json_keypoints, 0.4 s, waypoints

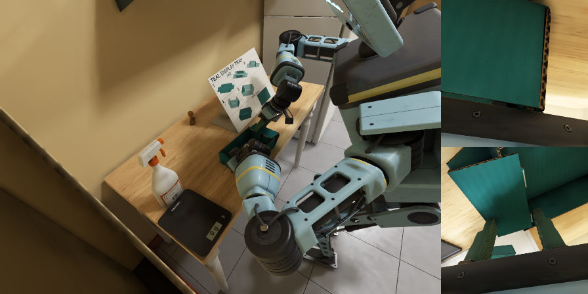R 435 -16 81, 48 7 -87, 33 91 25, 52. L 511 192 26, 63 -21 -75, 31 95 0, 9. Base. Camera 248 677 658, 37 -62 -69, -90 -41 -12
{"right": {"points": [377.1, -23.7, 185.9, 422.8, -48.6, 71.9, 446.7, 17.1, 90.0]}, "left": {"points": [434.9, 217.4, 115.2, 515.4, 206.4, 25.8, 506.2, 178.5, 25.7]}, "base": [0.0, 0.0, 0.000]}

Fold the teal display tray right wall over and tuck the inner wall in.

{"right": {"points": [386.0, -12.5, 178.4, 433.1, -26.0, 64.5, 453.0, 29.8, 83.1]}, "left": {"points": [434.1, 213.7, 100.8, 516.7, 198.3, 14.1, 508.5, 174.0, 14.4]}, "base": [0.3, 0.0, 0.000]}
